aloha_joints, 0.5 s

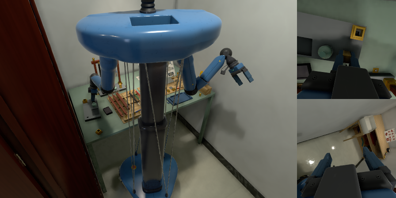R joints 80 10 133 -45 -107 -32, -2 -636 1222, -61 -47 -64, -71 -3 70, 94. L joints 25 15 68 -15 -80 80, 468 456 855, -6 25 -97, 98 21 0, 21. Torso joints 822. Base. Camera -889 134 1851, 78 -11 -61, -15 -99 -1
[0.431, 0.262, 1.189, -0.262, -1.399, 1.391, 0.22, 1.404, 0.173, 2.318, -0.788, -1.868, -0.554, 1.00, 0.822, 0.000, 0.000, 0.000]

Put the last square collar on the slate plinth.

[0.429, 0.260, 1.196, -0.262, -1.404, 1.390, 0.49, 1.404, 0.173, 2.317, -0.788, -1.868, -0.554, 1.00, 0.822, 0.000, 0.000, 0.000]
